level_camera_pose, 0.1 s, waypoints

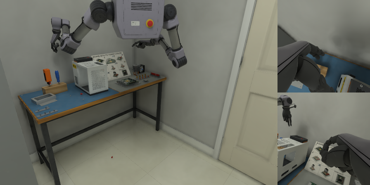R -7 243 1590, -61 79 -6, -67 -47 58, 0, tips 33 78 95, 26 110 121, 5 40 64, -11 38 58, -27 36 55. L -668 220 1524, 39 87 29, 91 -41 0, 96, tips 15 12 123, 26 -106 124, 5 -106 125, -11 -40 66, -27 -38 59. Base. Camera 1353, 0 38 92, 100 -1 0
R498561648439579494433453558000t500500500i500500500m500500500r500500500l500500500 L333555631539587529591459500096t500500500i500500500m500500500r500500500l500500500 B500500500

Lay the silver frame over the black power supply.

R498561648439579494433454559000l500499501 L314548619545573551569435533096l500500499
